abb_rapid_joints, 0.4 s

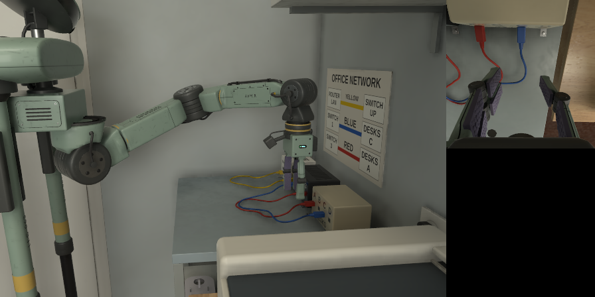R joints -37 109 85 87 -108 -96 -50, 768 -81 118, 0 0 -100, -2 -100 0, 58. Torso joints 581. Base. Camera 471 -937 441, 12 96 -23, 99 -13 -2
MoveAbsJ [-37.1,108.8,85.2,86.9,-108.3,-95.6,-50.4], vmax, fine, tool0;
g_MoveTo 58.4;
Set_torso [580.6];
Set_base [0.0,0.0,0.0];

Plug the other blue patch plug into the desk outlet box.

MoveAbsJ [-41.3,112.3,81.0,92.8,-112.9,-97.2,-53.8], vmax, fine, tool0;
g_MoveTo 76.7;
Set_torso [579.4];
